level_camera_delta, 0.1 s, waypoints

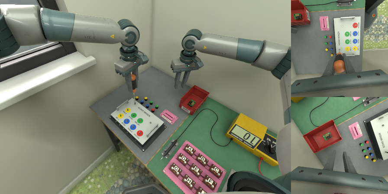R 190 506 522, 0 100 0, -98 0 -20, 30. L -62 447 451, 0 100 0, -62 0 -79, 29. Base. Head -12 49. Camera 629, 0 76 66, 100 0 0

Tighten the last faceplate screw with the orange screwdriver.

R500500500500502500500 L500500499500424500471 B500500500 E500500
